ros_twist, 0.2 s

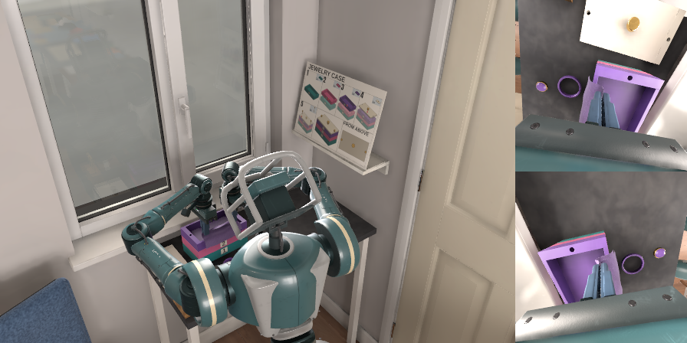R 510 -64 140, 0 1 -100, -98 -21 0, 2. L 485 59 139, 0 1 -100, 98 20 0, 2. Base. Camera -859 457 1240, 78 -36 -52, -43 -90 -2

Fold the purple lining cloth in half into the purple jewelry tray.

right_twist: {linear: {x: 0.020, y: 0.005, z: -0.010}, angular: {x: 0.00, y: 0.00, z: 0.00}}
right_gripper: {position: 0.000}
left_twist: {linear: {x: 0.023, y: 0.004, z: -0.006}, angular: {x: 0.00, y: 0.00, z: 0.00}}
left_gripper: {position: 0.000}
cmd_vel: {linear: {x: 0.000, y: 0.000}, angular: {z: 0.00}}
